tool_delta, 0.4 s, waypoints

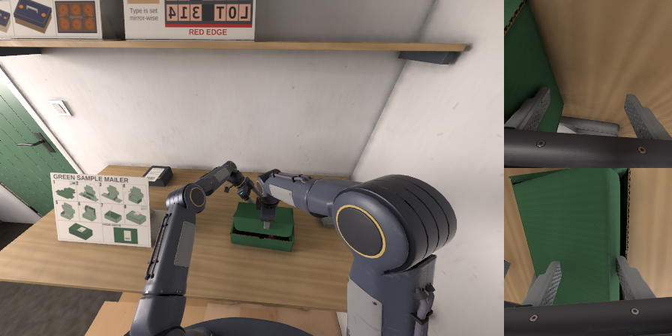R 64 557 407, 3 98 17, -14 18 -97, 65. L 32 664 592, 65 74 -19, 16 12 98, 90. Base. Camera 1557, 0 61 79, 100 -1 0

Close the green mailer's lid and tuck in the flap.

R500515527527500500499 L500499501500500500501 B500500500
